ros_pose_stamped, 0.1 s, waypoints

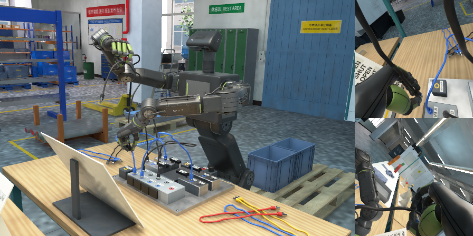R 578 49 525, 21 58 -79, -7 81 58, 0, tips 18 35 107, 22 52 109, 6 45 63, -10 43 56, -22 42 51. L 554 45 180, -21 -13 -97, -54 84 0, 7, tips 16 -35 124, 24 -58 125, 6 -55 124, -10 -41 60, -21 -40 54. Base. Camera 1316 1103 612, -68 -70 -23, -72 69 3
right_pose: {position: {x: 0.5781, y: 0.0485, z: 0.5252}, orientation: {x: -0.002, y: 0.946, z: 0.305, w: 0.110}}
right_gripper: {position: 0.0000}
right_thumb: {thumb_x: 0.0182, thumb_y: 0.0353, thumb_z: 0.1068}
right_index: {index_x: 0.0219, index_y: 0.0519, index_z: 0.1086}
right_middle: {middle_x: 0.0063, middle_y: 0.0450, middle_z: 0.0625}
right_ring: {ring_x: -0.0104, ring_y: 0.0427, ring_z: 0.0558}
right_little: {little_x: -0.0221, little_y: 0.0421, little_z: 0.0509}
left_pose: {position: {x: 0.5540, y: 0.0447, z: 0.1797}, orientation: {x: 0.277, y: -0.953, z: 0.036, w: 0.118}}
left_gripper: {position: 0.0067}
left_thumb: {thumb_x: 0.0155, thumb_y: -0.0347, thumb_z: 0.1236}
left_index: {index_x: 0.0237, index_y: -0.0583, index_z: 0.1248}
left_middle: {middle_x: 0.0065, middle_y: -0.0547, middle_z: 0.1242}
left_ring: {ring_x: -0.0098, ring_y: -0.0406, ring_z: 0.0602}
left_little: {little_x: -0.0206, little_y: -0.0398, little_z: 0.0541}
base: {forward: 0.0000, left: 0.0000, turn_left: 0.000}

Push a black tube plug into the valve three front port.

right_pose: {position: {x: 0.5782, y: 0.0491, z: 0.5213}, orientation: {x: -0.001, y: 0.947, z: 0.303, w: 0.110}}
right_gripper: {position: 0.0010}
right_thumb: {thumb_x: 0.0184, thumb_y: 0.0431, thumb_z: 0.1032}
right_index: {index_x: 0.0207, index_y: 0.0453, index_z: 0.1042}
right_middle: {middle_x: 0.0063, middle_y: 0.0448, middle_z: 0.0627}
right_ring: {ring_x: -0.0101, ring_y: 0.0423, ring_z: 0.0560}
right_little: {little_x: -0.0214, little_y: 0.0413, little_z: 0.0512}
left_pose: {position: {x: 0.5535, y: 0.0451, z: 0.1794}, orientation: {x: 0.277, y: -0.953, z: 0.035, w: 0.118}}
left_gripper: {position: 0.0000}
left_thumb: {thumb_x: 0.0161, thumb_y: -0.0439, thumb_z: 0.1208}
left_index: {index_x: 0.0226, index_y: -0.0524, index_z: 0.1225}
left_middle: {middle_x: 0.0055, middle_y: -0.0518, middle_z: 0.1232}
left_ring: {ring_x: -0.0099, ring_y: -0.0416, ring_z: 0.0580}
left_little: {little_x: -0.0199, little_y: -0.0398, little_z: 0.0537}
base: {forward: 0.0000, left: 0.0005, turn_left: 0.000}
